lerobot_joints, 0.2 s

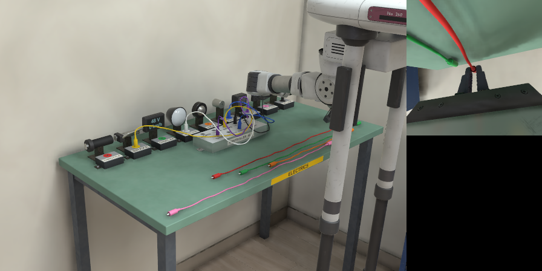R joints 2 80 106 105 -40 -29 136, 509 -569 37, 1 -82 -58, 100 2 0, 11. Torso joints 667. Base. Camera -554 1283 732, 68 -63 -37, -67 -74 1
{"j1.pos": 1.9, "j2.pos": 79.6, "j3.pos": 106.0, "j4.pos": 104.5, "j5.pos": -40.0, "j6.pos": -29.3, "j7.pos": 135.9, "grip.pos": 10, "t1.pos": 666.9, "forward.pos": 0.0, "left.pos": 0.0, "turn_left.pos": 0.0}

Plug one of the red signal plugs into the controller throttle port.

{"j1.pos": -3.8, "j2.pos": 82.7, "j3.pos": 103.2, "j4.pos": 111.3, "j5.pos": -42.6, "j6.pos": -31.8, "j7.pos": 135.2, "grip.pos": 0, "t1.pos": 667.1, "forward.pos": 0.0, "left.pos": 0.0, "turn_left.pos": 0.0}
